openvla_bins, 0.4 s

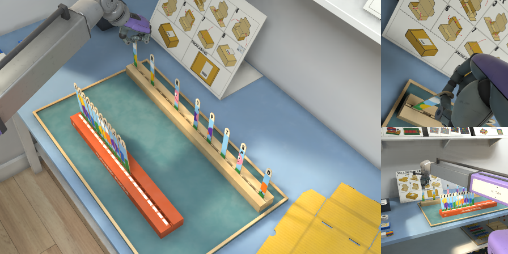R -169 -257 1450, -11 64 76, 85 -33 40, 0, tips 17 41 103, 20 51 102, 6 34 82, -9 30 74, -17 31 65. Base. Camera 1101, 4 -64 -77

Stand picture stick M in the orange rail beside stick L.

116 121 96 128 128 128 0 128 128 128 128 128 127 129 127 124 128 127 125 128 127 125 128 128 128
